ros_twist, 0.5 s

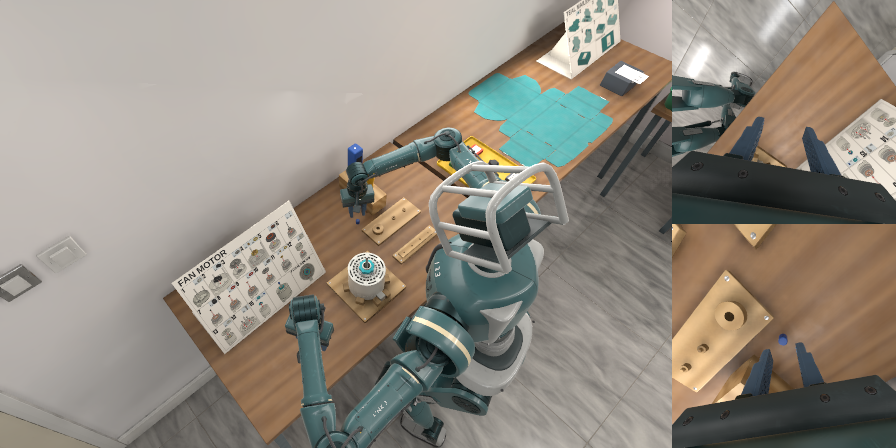R 514 -189 840, 0 0 -100, 71 71 0, 33. L 321 329 996, 0 0 -100, 97 25 0, 55. Base. Camera -11 625 2147, 35 -46 -82, -83 -56 -4

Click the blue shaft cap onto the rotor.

right_twist: {linear: {x: -0.002, y: 0.002, z: -0.032}, angular: {x: 0.00, y: 0.00, z: 0.00}}
right_gripper: {position: 0.033}
left_twist: {linear: {x: 0.000, y: 0.000, z: 0.000}, angular: {x: 0.00, y: 0.00, z: 0.00}}
left_gripper: {position: 0.055}
cmd_vel: {linear: {x: 0.000, y: 0.000}, angular: {z: 0.000}}
